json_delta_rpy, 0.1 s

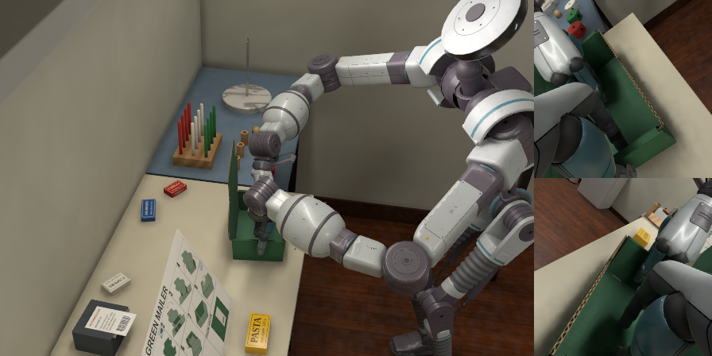R 700 -46 827, 11 10 -99, 19 97 12, 14, tips 20 33 153, 23 82 155, 9 55 93. L 728 100 849, 14 23 -96, 19 95 25, 8, tips 22 -39 152, 23 -80 154, 9 -55 84. Base. Camera 1009 1578 2243, -15 -79 -60, -99 17 3

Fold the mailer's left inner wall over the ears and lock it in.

{"right": {"thumb": {"thumb_x": 1.1, "thumb_y": 0.1, "thumb_z": 0.0}}, "left": {"position": {"x": 0.3, "y": 0.7, "z": 0.2}, "rotation": {"roll": -1.8, "pitch": 0.0, "yaw": 0.1}, "grip": 0.00, "thumb": {"thumb_x": -0.2, "thumb_y": -1.6, "thumb_z": -0.6}, "index": {"index_x": -0.2, "index_y": 1.4, "index_z": -0.9}}}
